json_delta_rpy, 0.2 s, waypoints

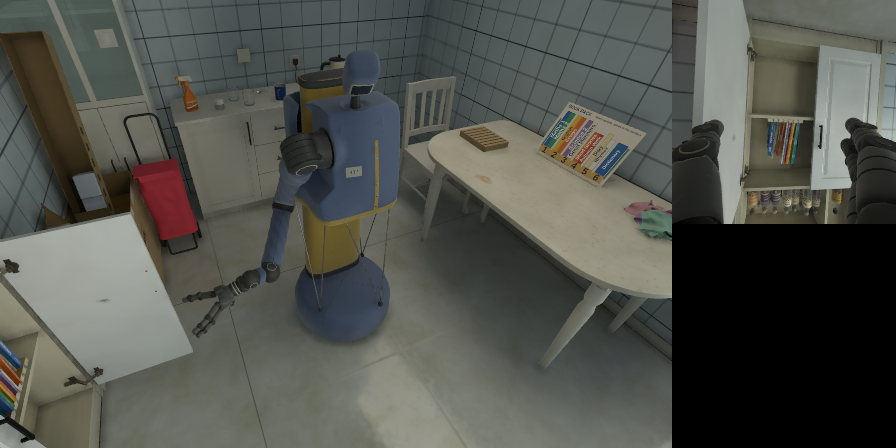R 161 -772 539, 10 -96 -25, 100 10 0, 152, tips 0 -92 177, 15 91 178, -15 90 178. Base. Camera 1187 -648 1754, -68 34 -64, 44 90 1

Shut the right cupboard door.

{"arm": {"position": {"x": -32.8, "y": -3.2, "z": -0.4}, "thumb": {"thumb_x": 0.0, "thumb_y": 0.7, "thumb_z": -0.1}, "index": {"index_x": 0.0, "index_y": -0.7, "index_z": -0.3}, "middle": {"middle_x": 0.0, "middle_y": -0.8, "middle_z": -0.2}}, "base": {"forward": 0.0, "left": 0.1, "turn_left": 0.0}}
